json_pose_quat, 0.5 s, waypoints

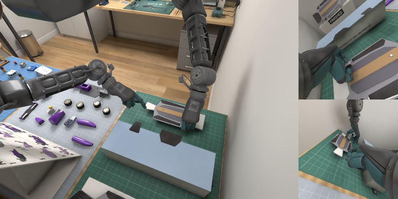R 200 -56 901, 19 -1 -98, 98 -7 19, 0, tips 33 78 95, 29 110 121, 6 40 64, -10 38 58. L 455 -49 876, 1 2 -100, 0 100 2, 11, tips 17 -28 107, 18 -66 108, 6 -43 74, -10 -40 66. Base. Camera 468 -461 1470, -27 62 -74, 92 38 -2
{"right": {"position": [0.200, -0.056, 0.901], "rotation": [0.070, 0.729, 0.677, 0.065], "gripper": 0.000, "thumb": [0.033, 0.078, 0.095], "index": [0.029, 0.110, 0.121], "middle": [0.006, 0.040, 0.064], "ring": [-0.010, 0.038, 0.058]}, "left": {"position": [0.455, -0.049, 0.876], "rotation": [0.006, 0.001, 1.000, 0.012], "gripper": 0.011, "thumb": [0.017, -0.028, 0.107], "index": [0.018, -0.066, 0.108], "middle": [0.006, -0.043, 0.074], "ring": [-0.010, -0.040, 0.066]}, "base": [0.000, 0.000, 0.000]}

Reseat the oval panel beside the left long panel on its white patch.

{"right": {"thumb": [0.033, 0.078, 0.094]}, "left": {"position": [0.456, -0.050, 0.880], "thumb": [0.018, -0.028, 0.106], "index": [0.017, -0.066, 0.108], "middle": [0.006, -0.044, 0.074]}}
